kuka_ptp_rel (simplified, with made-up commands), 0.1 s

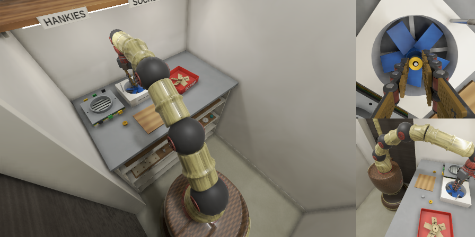R joints 9 44 11 47 -2 79 -142, 793 -134 887, -3 -4 -100, -73 -68 5, 21. Torso joints 29. Base. Camera 36 142 1512, 45 -39 -80, -65 -76 0

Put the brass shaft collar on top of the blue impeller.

PTP_REL {A1 -0.01, A2 0.01, A3 0.11, A4 0.10, A5 0.00, A6 -0.22, A7 0.01}
GRIP(13.6)
